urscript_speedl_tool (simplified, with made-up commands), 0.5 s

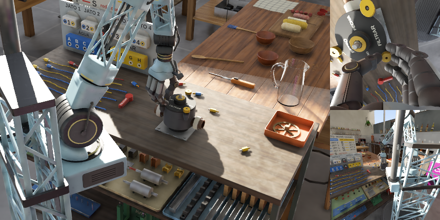R 31 1031 1624, 0 100 -1, -78 0 -63, 21, tips 0 -19 175, 30 10 175, 0 25 179, -30 10 175. Base. Camera 2010, 2 56 83, 100 -4 0

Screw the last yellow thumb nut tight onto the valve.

speedl(in_tool([0.002, 0.000, 0.010, -0.01, 0.00, 1.04]), a=5)
rq_move(244)
set_thumb([0.000, 0.000, 0.000])
set_index([0.000, -0.003, -0.001])
set_middle([0.000, -0.003, -0.002])
set_ring([0.000, -0.002, 0.001])
set_base([0.000, 0.000, 0.000])
